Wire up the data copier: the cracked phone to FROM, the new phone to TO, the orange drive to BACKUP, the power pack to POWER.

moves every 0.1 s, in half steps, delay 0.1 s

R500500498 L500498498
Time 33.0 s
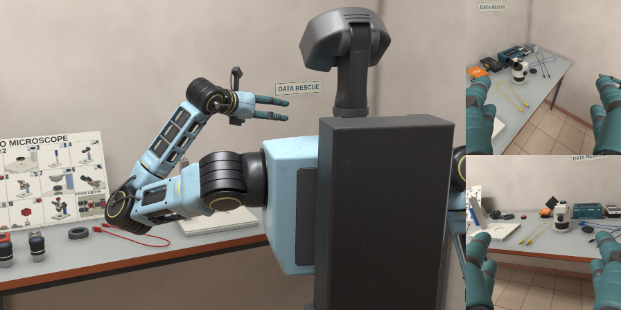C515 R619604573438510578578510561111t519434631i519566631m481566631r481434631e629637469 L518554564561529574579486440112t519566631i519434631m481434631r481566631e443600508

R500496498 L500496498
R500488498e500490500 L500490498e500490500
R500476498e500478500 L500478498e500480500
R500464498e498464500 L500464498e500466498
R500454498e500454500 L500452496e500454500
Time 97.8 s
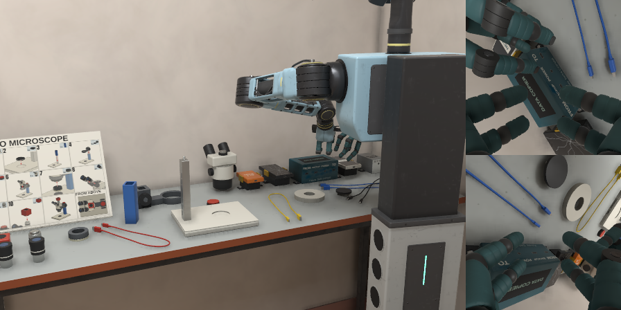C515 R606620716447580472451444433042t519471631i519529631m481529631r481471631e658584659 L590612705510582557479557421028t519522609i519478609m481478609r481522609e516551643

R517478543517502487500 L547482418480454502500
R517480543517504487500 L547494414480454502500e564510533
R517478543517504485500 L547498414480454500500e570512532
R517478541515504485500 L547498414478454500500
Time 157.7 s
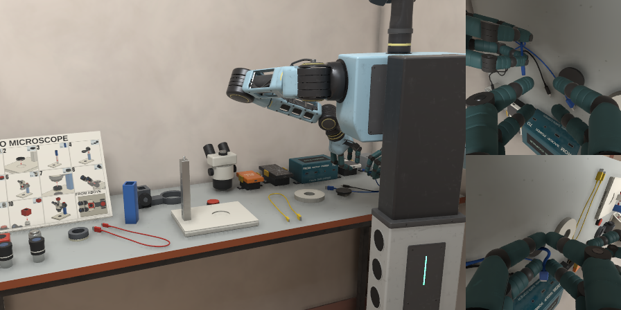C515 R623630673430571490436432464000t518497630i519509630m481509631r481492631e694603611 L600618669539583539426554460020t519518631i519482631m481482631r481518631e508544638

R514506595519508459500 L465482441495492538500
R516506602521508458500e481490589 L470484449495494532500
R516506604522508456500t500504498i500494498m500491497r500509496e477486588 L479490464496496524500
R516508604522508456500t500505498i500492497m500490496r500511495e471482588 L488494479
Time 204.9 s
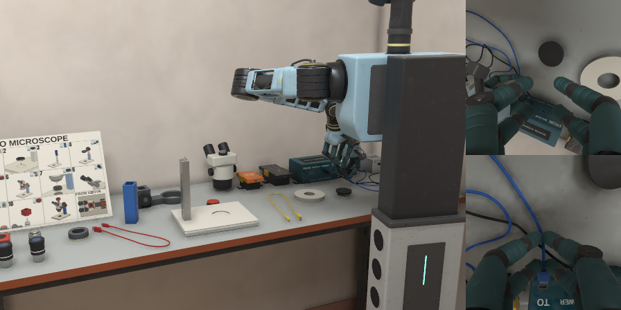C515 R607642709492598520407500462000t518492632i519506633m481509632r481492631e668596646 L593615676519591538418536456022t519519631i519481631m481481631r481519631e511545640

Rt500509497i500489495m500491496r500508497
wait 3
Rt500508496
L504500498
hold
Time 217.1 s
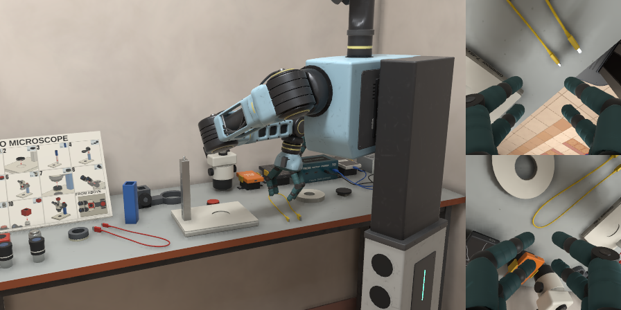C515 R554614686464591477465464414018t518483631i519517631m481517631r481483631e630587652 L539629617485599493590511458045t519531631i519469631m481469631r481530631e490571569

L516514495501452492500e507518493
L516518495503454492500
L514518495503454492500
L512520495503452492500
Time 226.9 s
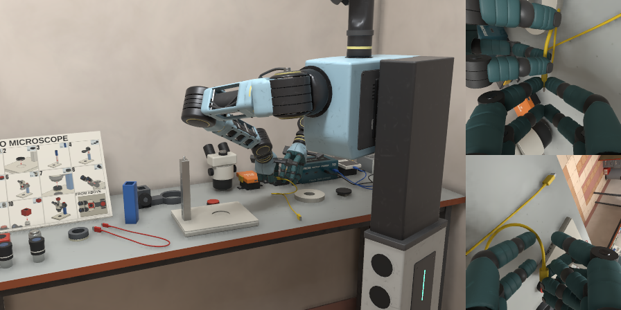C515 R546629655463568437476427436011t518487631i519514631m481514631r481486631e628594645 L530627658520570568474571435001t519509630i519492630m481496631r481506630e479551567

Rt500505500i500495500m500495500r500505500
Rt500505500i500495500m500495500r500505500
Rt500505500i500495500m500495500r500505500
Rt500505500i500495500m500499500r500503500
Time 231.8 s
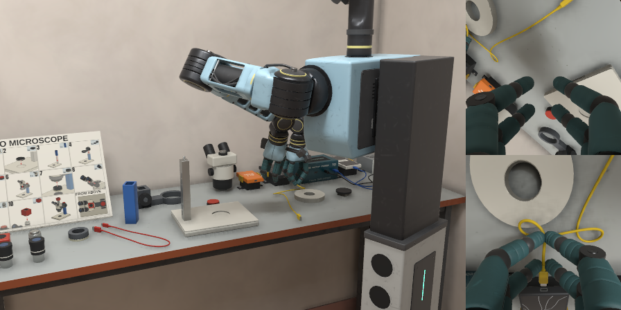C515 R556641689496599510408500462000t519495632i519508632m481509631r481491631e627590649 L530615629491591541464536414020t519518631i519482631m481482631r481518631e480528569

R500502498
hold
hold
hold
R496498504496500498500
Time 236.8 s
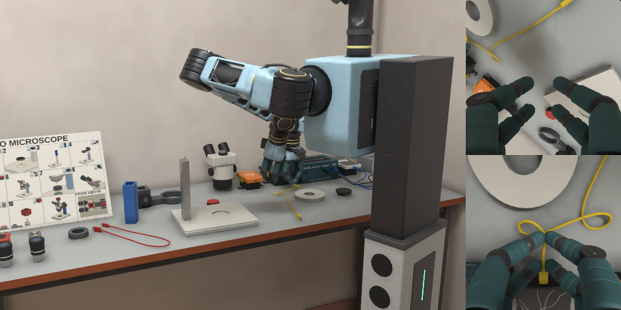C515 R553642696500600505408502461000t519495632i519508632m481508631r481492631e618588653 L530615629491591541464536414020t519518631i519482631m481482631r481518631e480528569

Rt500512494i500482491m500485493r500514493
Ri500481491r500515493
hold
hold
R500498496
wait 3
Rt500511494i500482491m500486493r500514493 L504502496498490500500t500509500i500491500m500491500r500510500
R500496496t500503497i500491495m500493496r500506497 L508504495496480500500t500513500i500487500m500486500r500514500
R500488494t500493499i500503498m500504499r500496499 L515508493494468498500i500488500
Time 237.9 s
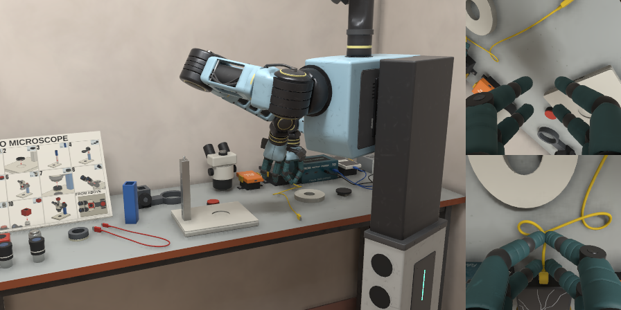C515 R553642696500600505408502461000t519494631i519508632m481509631r481491631e618588653 L530616629488591539469534411038t519528631i519473631m481473632r481527631e481528570

R503476492t500488500i500509499m500508500r500491500 L519512491494460498500
R505462488506500504500t500488500i500510499m500509500r500491500 L521514490492456497500
R507450485513502509500t500493500i500507500m500506501 L523514490492454497500
R510448479521502512500t500498500r500497500 L523514490492452497500
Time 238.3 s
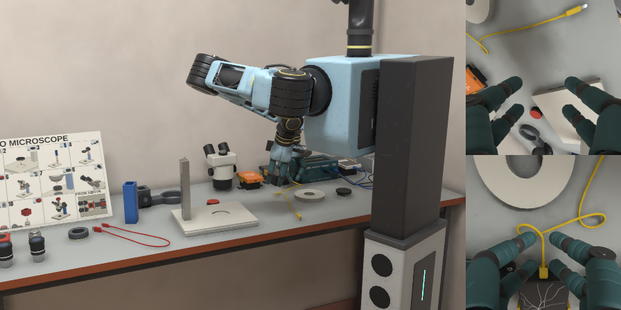C515 R554637695499600507408502461017t519483631i519516631m481516631r481483631e621588653 L533618627482593533489531406046t519531631i519469631m481468631r481531631e485532575

R510450473527502514500 L523514490492452497500e532524531
R512458473525500514500 L521514492492452497500e532520529
R510464475521500512500r500501500 L519514489492452495500
R505476482513500507500 L519514489493452493500
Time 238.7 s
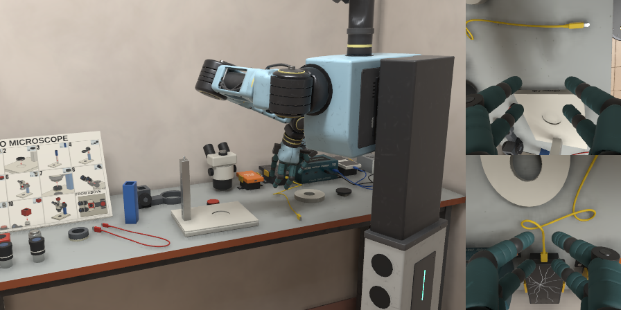C515 R555629691490597523408500462018t519483631i519517631m481517631r481483631e630588651 L537621626476595521519526405046t519531631i519469631m481468631r481532631e490536579

L519514489495452494500
L519514491495452494500
L519514491495452494500
L521514492495454494500
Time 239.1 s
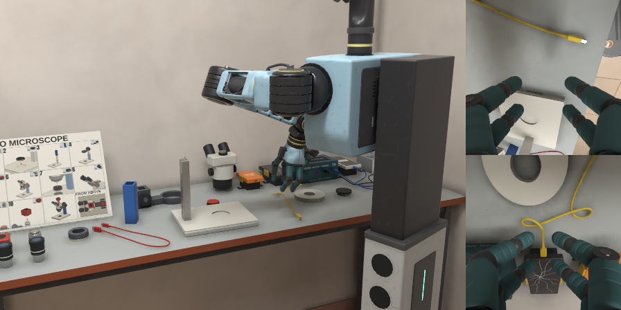C515 R555628690490596524408500462018t519483631i519517631m481517631r481483631e632588650 L540623625475596512542522412046t519531631i519469631m481468631r481532631e493541582

L521514490496454494500
L521514490497452492500e513524507
L519514489497452492500e513520507
L517514491497452492500
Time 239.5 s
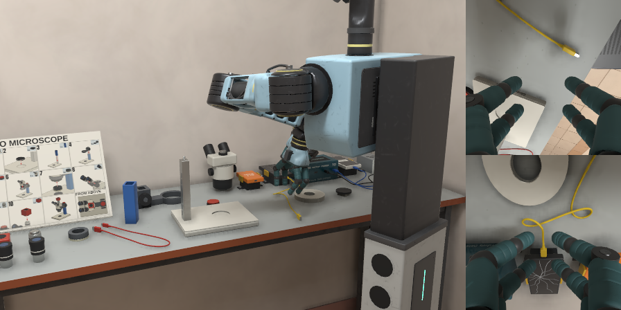C515 R555628690490596524408500462018t519483631i519517631m481517631r481483631e632588650 L543626623477597502568517428046t519531631i519469631m481468631r481532631e496545583

L519512491499452492500
L519514489499452492500
L519514489499452490500
L517514489499452490500
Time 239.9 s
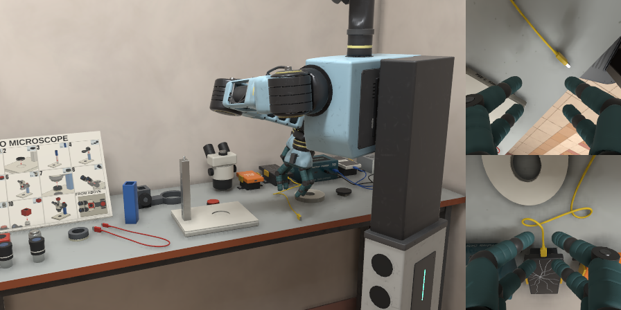C515 R555628690490596524408500462018t519483631i519517631m481517631r481483631e632588650 L547628622482598495585513449046t519531631i519469631m481468631r481532631e497549583

L517514489501452490500
L517514489501454492500
L517516489503454492500
L517516491503452490500e496518494
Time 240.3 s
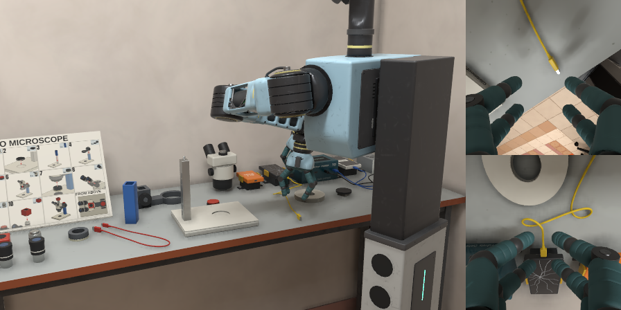C515 R555628690490596524408500462018t519483631i519517631m481517631r481483631e632588650 L550631621489599492596509474046t519531631i519469631m481468631r481532631e497553582

L515518491503452490500
L513520493503452490500
L509522493503452492500
L507524493505452492500
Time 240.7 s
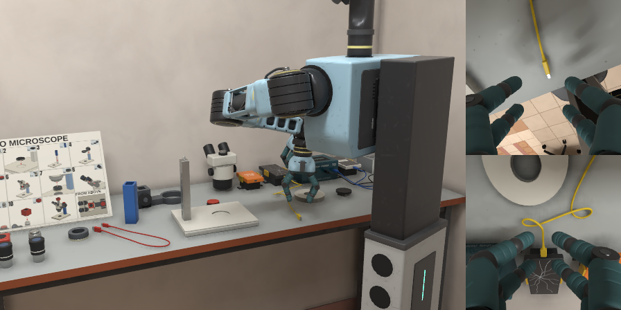C515 R555628690490596524408500462018t519483631i519517631m481517631r481483631e632588650 L552634620496600491600504501046t519531631i519469631m481468631r481532631e496556581

L507524493505454492500
L507526493504464494500
L504526494504476496500
L504520496502488498500
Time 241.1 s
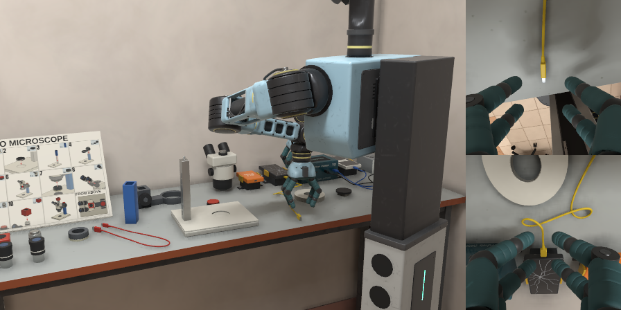C515 R555628690490596524408500462018t519483631i519517631m481517631r481483631e632588650 L553638619501600493598501520046t519531631i519469631m481468631r481532631e495560579

hold
L500504498
hold
hold
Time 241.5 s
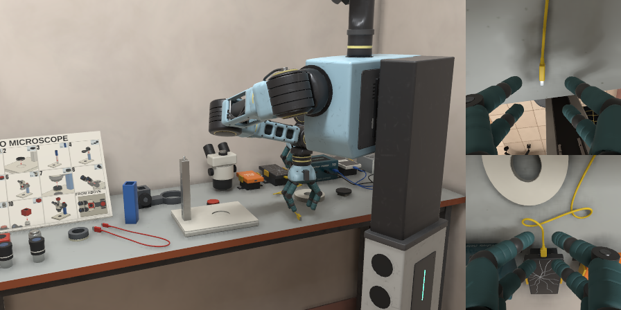C515 R555628690490596524408500462018t519483631i519517631m481517631r481483631e632588650 L553639619501600493598500522046t519531631i519469631m481468631r481532631e495561578

hold
L501508492t500495500i500505500m500505500r500495500
L501516488500502500500
L501526486500504500500t500494500i500505500m500505500r500495500e502506498
L499530488t500494500i500505500m500506500r500495500
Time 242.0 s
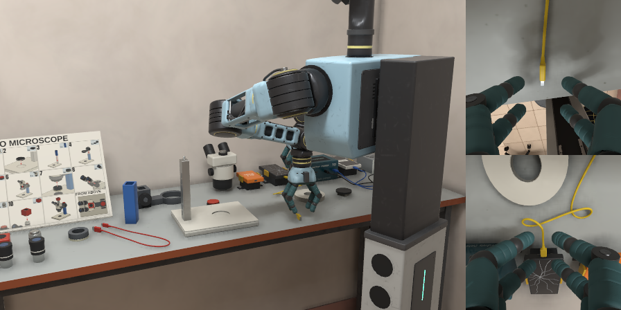C515 R555628690490596524408500462018t519483631i519517631m481517631r481483631e632588650 L553642618501600493598500521036t519525631i519473631m481473631r481527631e495562578

L499532492500504500500t500494500i500505500m500506500r500495500
L498532494t500494500i500505500m500506500r500495500
L500526496t500494500i500505500m500506500r500495500
L500520496t500494500i500505500m500506500r500495500
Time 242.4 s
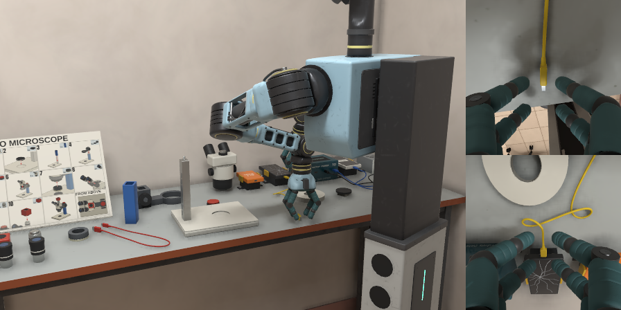C515 R555628690490596524408500462018t519483631i519517631m481517631r481483631e632588650 L553647617501600493598500519024t519519631i519478631m481479631r481522631e496564578

Lt500494500i500505500m500506500r500495500
Lt500494500i500505500m500506500r500495500
Lt500494500i500505500m500506500r500495500
L500500498t500494500i500505500m500506500r500495500
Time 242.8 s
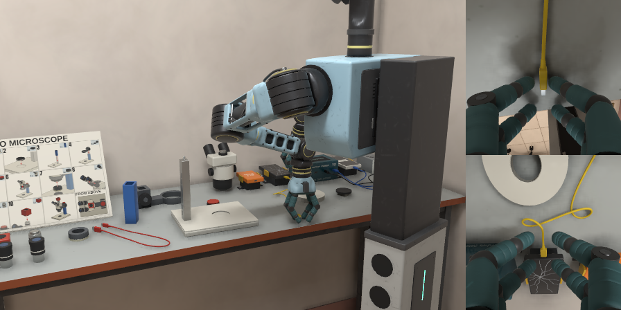C515 R555628690490596524408500462018t519483631i519517631m481517631r481483631e632588650 L553648617501600493598500519011t519511631i519484631m481486631r481516631e496565578

Lt500494500i500505500m500506500r500495500
Lt500495500i500505500m500506500r500495500
Lt500499500i500501500m500506500r500495500
Lt500500499r500495500
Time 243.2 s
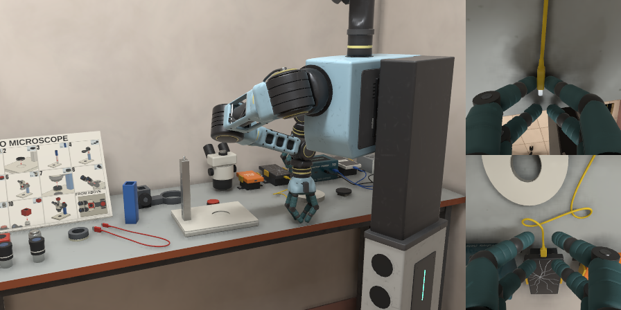C515 R555628690490596524408500462018t519483631i519517631m481517631r481483631e632588650 L553648617501600493598500519005t519507632i519486632m481493631r481511631e496565578

Lm500503500r500495500
Li500501499r500495500
Lt500492497i500510496m500509495r500492496
Lt500487494i500519492m500518490r500484491
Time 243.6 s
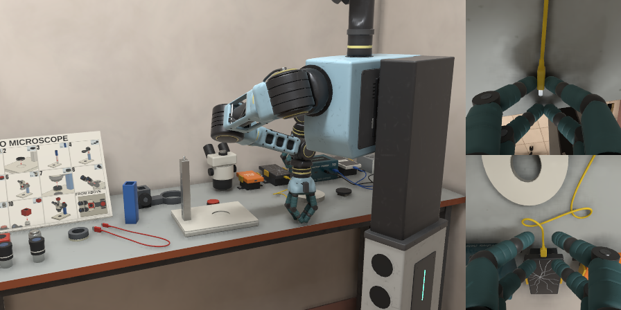C515 R555628690490596524408500462018t519483631i519517631m481517631r481483631e632588650 L553648617501600493598500520004t519507631i519487631m481495631r481507631e496565578

Lt500483491i500526487m500525485r500478486
hold
Lm500523486
Lt500485492
Rt500492500i500509501m500508500r500491501 L498488498500502500500
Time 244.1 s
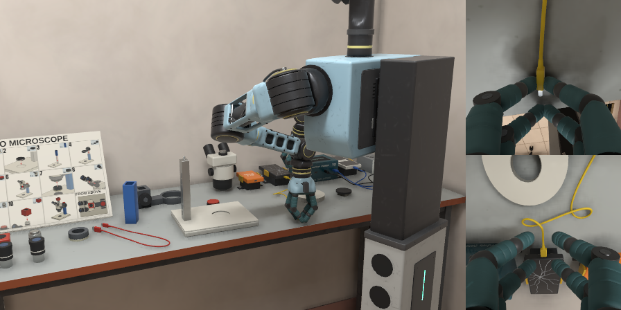C515 R555628690490596524408500462018t519483631i519517631m481517631r481483631e632588650 L553648617501600493598500520002t519506630i519488631m481496631r481506630e496565578

L498468500500506500500
Ri500507500 L498450502502516502500
L498444502502528506500
R500498494500498504500 L498446502499540508500
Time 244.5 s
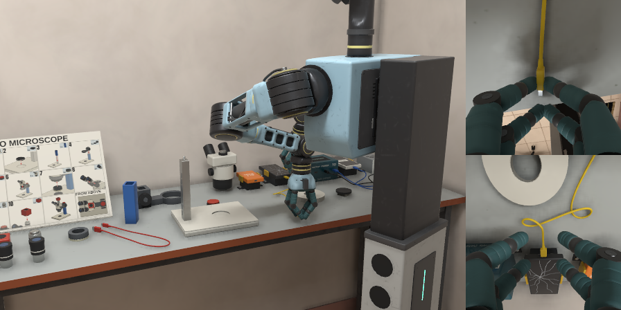C515 R555628690490596524408500462033t519475631i519525631m481525632r481475632e632588650 L553643618500600493599501515002t519506630i519488631m481496631r481506630e495561578

R501496490495494508500 L498446504499546510500e506458521
R501494484491490513500 L498448504499548510500e508456521
R500490480488484519500 L498448504501548510500
R500490476484482523500 L496450506501548510500
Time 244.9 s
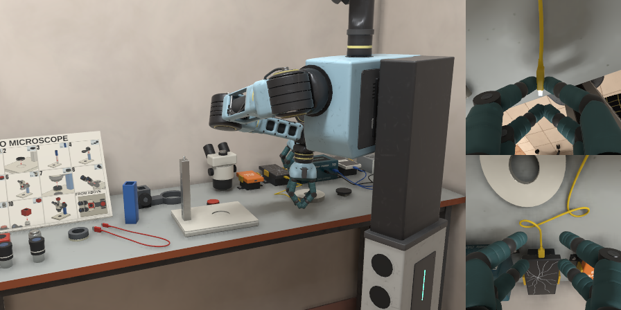C515 R555628689484597521409494459034t519475631i519525631m481525631r481475632e635588650 L552635619493600494599506490002t519506630i519488631m481496631r481506630e496555581

R498490474482478525500 L493450507501548510500
R498490472482478525500 L489454513503548510500
R498490472480478524500 L486456519503548510500
R498490474480478522500 L482462527505548508500
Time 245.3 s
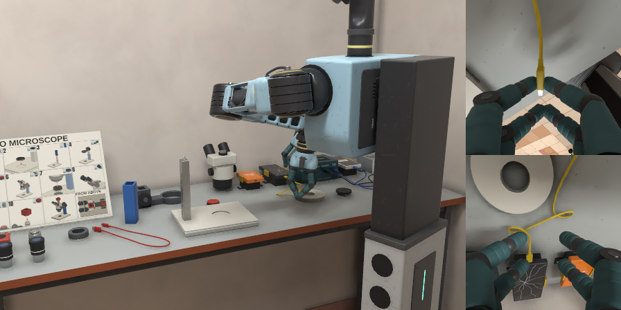C515 R555626684468594507418476449034t519475631i519525631m481525631r481475632e640588648 L550626621486599499591512460002t519506630i519488631m481496631r481506630e496549583

R498490474480478522500 L479468530505548508500
R498490474480478520500 L475476534505548508500
R496492474478478520500 L473484536505548508500
R498492474478478520500 L473490538505548508500e496476500
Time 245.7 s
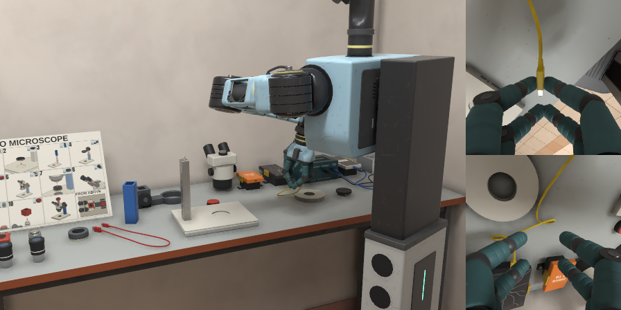C515 R554625680457590492428460443034t519475631i519525631m481525631r481475632e643587646 L547622627482598506576518438002t519506630i519488631m481496631r481506630e496545583

R496492474476478520500 L473494540507548507500
R498492474476478520500 L471496540509548507500
R498492474476478518500 L471496538509548507500
R498492476476476518500 L471498538509550507500
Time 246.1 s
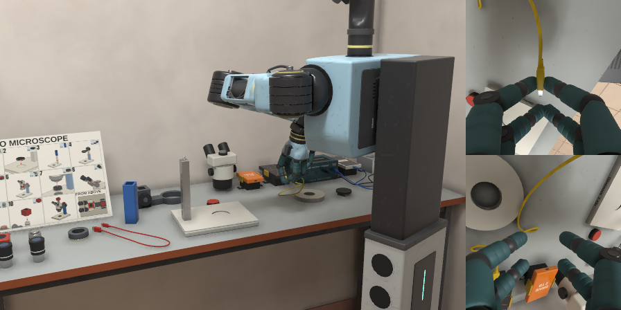C515 R553624676450583476439447441034t519475631i519525631m481525631r481475632e643588645 L543621633481597514559522422002t519506630i519488631m481496631r481506630e495542583

R496490476476476518500 L471500538510550505500
R496492476475476516500 L471500540510548505500
R494494473475478516500 L471498540510548503500
R494494473475478514500 L471498540510548503500
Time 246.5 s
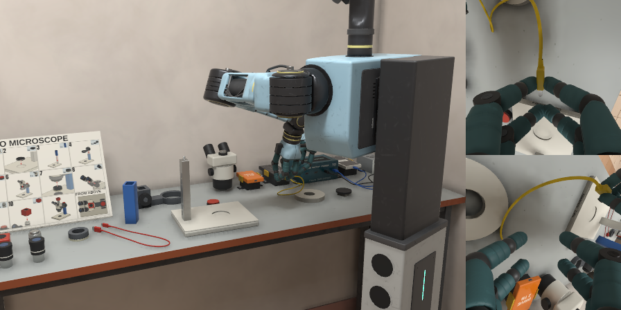C515 R553622672446572457455432443034t519475631i519525631m481525631r481475632e640589646 L537621641484596525531529409002t519506630i519488631m481496631r481506630e492541581

R494496473475476514500 L471498540510548503500e479492484
R492498473475476514500 L469500538510548503500e481494484
R492502473475476514500 L469500540510548501500e481496484
R490502475475476512500 L469500540510548499500e479502482
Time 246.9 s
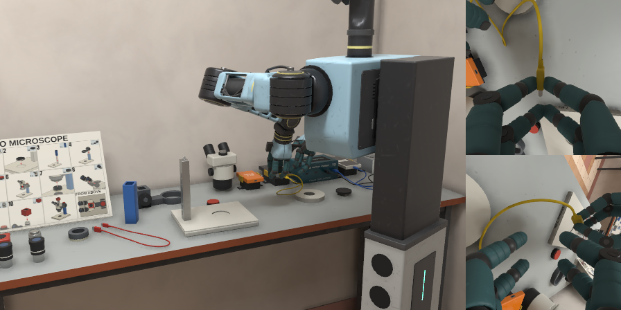C515 R552622667448560440468421449034t519475631i519525631m481525631r481475632e635591647 L533621648491594533505533406002t519506630i519488631m481496631r481506630e489540579

R490506475475476512500 L471504538510548499500e483504485
R488508473475476510500e445504508 L473512534512548499500
R486512473475478510500 L478524528512550499500
R484516469479482508500 L482532521510544499500
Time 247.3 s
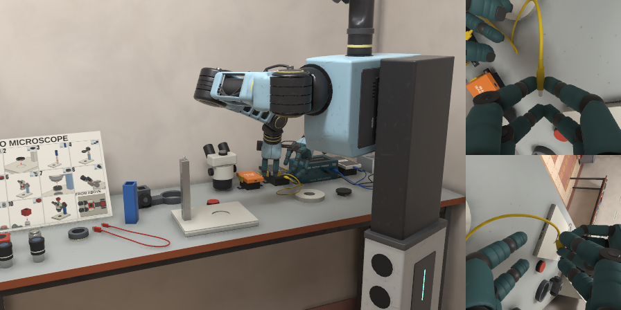C515 R550623663453547425480412457034t519475631i519525631m481525631r481475632e627591648 L529623655502592539480539410002t519506630i519488631m481496631r481506630e486542576

R481516464 L487528515508536499500
R483514466 L491522507506524498500
R490508477 L496510502
hold
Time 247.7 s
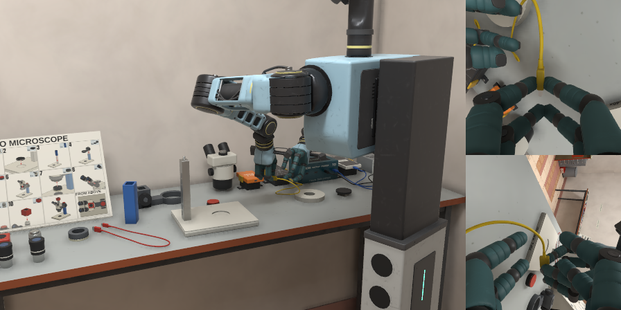C515 R547625658456541421484409462034t519475631i519525631m481525631r481475632e624593646 L527627657509590542466542416002t519506630i519488631m481496631r481506630e485545575

hold
hold
L500500498500500500500
R498500496t500505500i500495500m500494500r500506500
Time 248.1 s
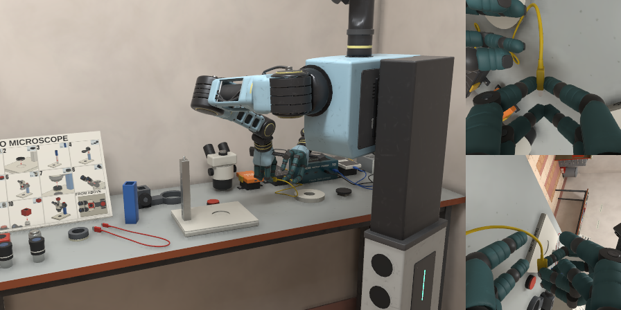C515 R547625658456542421484409462034t519475631i519525631m481525631r481475632e624593646 L527627657510590542465542416002t519506630i519488631m481496631r481506630e485545575

R493506487500500502500 Lt500486493i500526486
R488512481498500504500t500505500i500495500m500494500r500506500 L500498496
R480516474t500505500i500495500m500494500r500506500
R478516474498500504500t500505500i500495500m500494500r500506500
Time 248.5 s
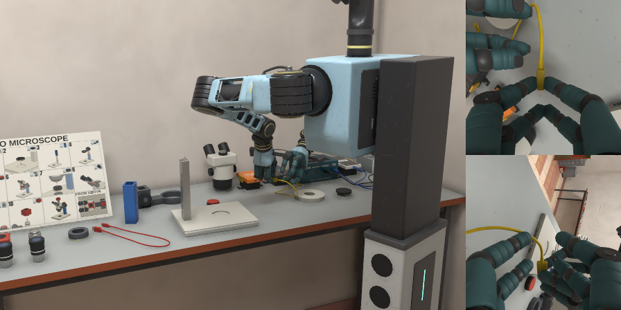C515 R545627656455540420485409462023t519481631i519520631m481519631r481481632e623594645 L527627657510590542465542416002t519506631i519488631m481496631r481506630e485545575

R478514478498500504500t500505500i500495500m500494500r500506500
R483510483t500505500i500495500m500494500r500506500
R489504489t500505500i500495500m500494500r500506500
Rt500505500i500495500m500494500r500506500
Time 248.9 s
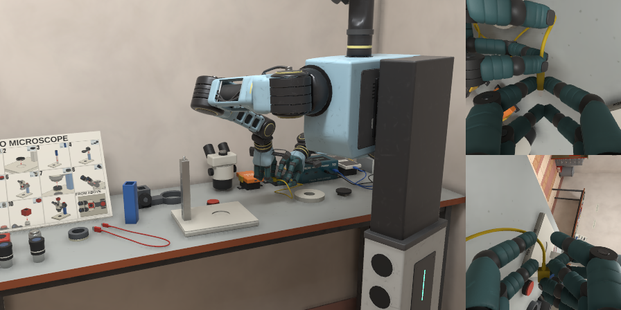C515 R542629653455538420487408464009t519488631i519513631m481511632r481489632e621595644 L527627657510590542465542416002t519506631i519488631m481496631r481506630e485545575

Rt500506500i500495500m500494500r500506500
Rt500506500i500495500m500494499r500507499
Rt500506500i500495500m500498499r500503499
Rt500506500i500495500
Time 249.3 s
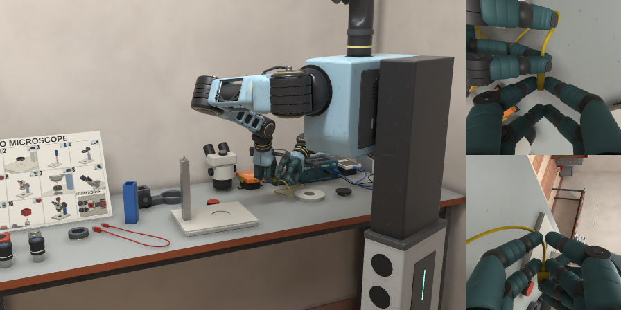C515 R542629653455538420486408464000t519494632i519508631m481509632r481491632e621595644 L527627657509590542465542416002t519506631i519488631m481496631r481506630e485545575

Rt500506500i500495500
Ri500494500
Ri500493499
Rt500505498i500495498m500496499r500504499
Rt500509496i500489495m500491496r500510496
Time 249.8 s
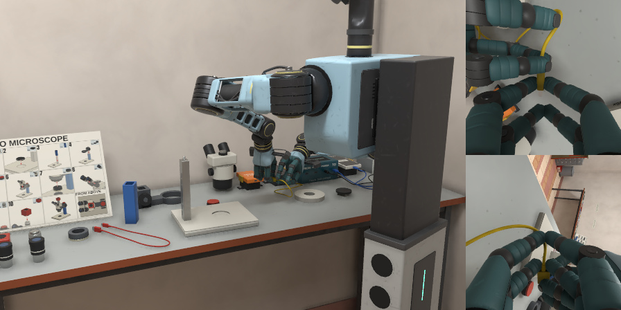C515 R542629653455538420486408464000t519496633i519508633m481510632r481491632e621595644 L527627657510590542465542416002t519506631i519488631m481496631r481506630e485545575

Rt500512494i500484492m500485494r500516493
Rt500514493i500481490m500483492r500518491
hold
Lt500493497i500514494m500512494r500489495
Lt500501500i500501500m500499500r500499500
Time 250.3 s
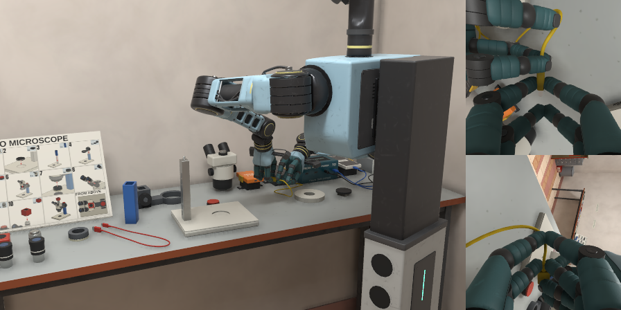C515 R542629653455538420486408464000t519497632i519507633m481508632r481492632e621595644 L527627657510590542465542416002t519506631i519488631m481496631r481506630e485545575

Lt500502500i500498500m500498500r500502500
Lt500504500i500496500m500496500r500504500
Rt500510495i500486493m500488494r500512494 Lt500510500i500490500m500488500r500510500
Rt500508496i500490495m500492496r500509496 Lt500511500i500489499m500488500r500510500
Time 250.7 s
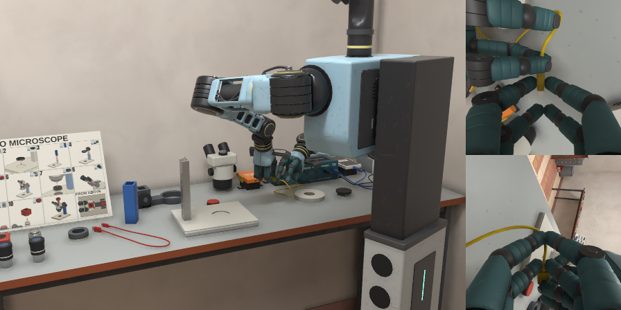C515 R542629653454538420487408464000t519497632i519508633m481508632r481492632e621595644 L527627657510590542465542416009t519510631i519484631m481492631r481509631e485545575

Lt500507500i500494500
Lt500503500i500502500
Rm500491497 Li500504500r500502500
hold
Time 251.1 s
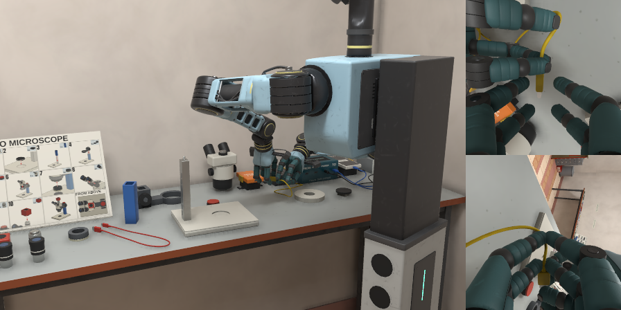C515 R542629653454538420487408464000t519497632i519509632m481509631r481492632e621595644 L527627657510590542465542416024t519519631i519478631m481481631r481518631e485545575

L496492496
L493480491
L490464475500500502500
L488450453500498504500e470454473
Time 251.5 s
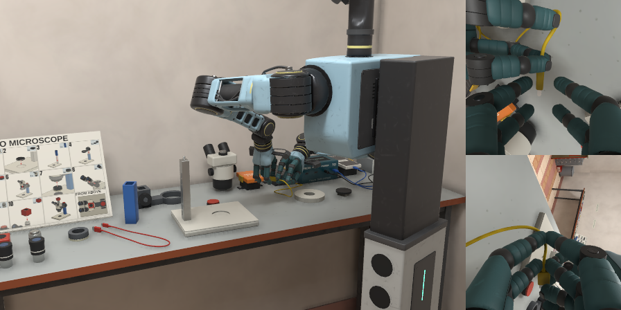C515 R542629653454538420487408464000t519497632i519509632m481509632r481492632e621595644 L526626656509590542465542416023t519519631i519480631m481481631r481519631e484544574

L488448429499496508500
L493460407499494514500
R506498502504502498500 L500470396499494518500
R515500511510506495500 L503480388498492520500
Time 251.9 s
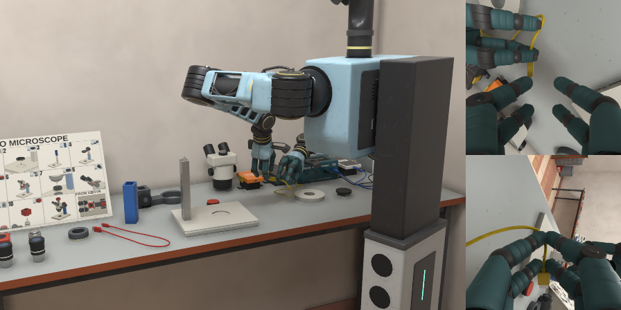C515 R542629653454539420486408463000t519497632i519509632m481509632r481492632e621595644 L525618643503591542465540415022t519519631i519480631m481481631r481519631e478536567

R526502524519514491500 L504482398498494520500
R535502535527520488500 L503486412499494516500
R543502540531524484500 L503490438499496512500
R547502544534526483500 L503496464
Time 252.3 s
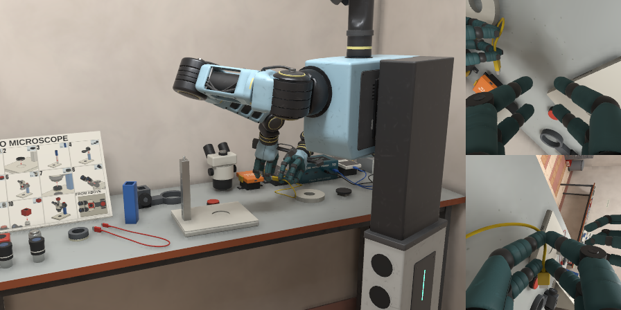C515 R546630658451549428479413455000t519497632i519509632m481509632r481492632e629595644 L525616630493591542464537414022t519519631i519480631m481481631r481519631e475532563

R546502546534526481500
R546502546532526480500
R544502546532526479500
R544502546530526476500
